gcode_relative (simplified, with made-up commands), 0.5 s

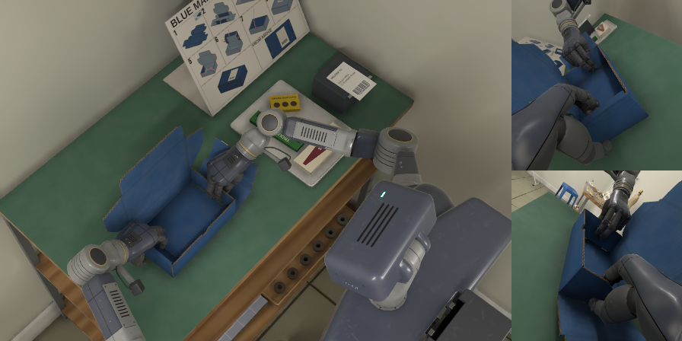R 538 -120 24, 6 29 -95, 20 93 30, 0, tips 12 40 123, 19 51 125, 6 53 125, -10 43 56, -22 42 51. L 550 108 42, 5 -20 -98, -3 98 -20, 40, tips 15 -19 124, 24 -75 126, 6 -74 125, -10 -39 61, -22 -40 59. Base. Camera -93 506 1604, 33 -40 -85, -75 -66 2

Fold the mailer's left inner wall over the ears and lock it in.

T1 M100 (index) 2.4 5.9 2.9
T1 M100 (middle) 0.3 0.8 1.8
T2 G91 G1 X-0.3 Y0.4 Z1.8 A0.6 B0.5 C0.5 S36.5
T2 M100 (thumb) -0.1 -4.6 0.0
T2 M100 (index) -0.9 0.3 -0.2
T2 M100 (middle) -1.1 -0.3 0.1
T2 M100 (ring) 0.2 -1.8 -0.5
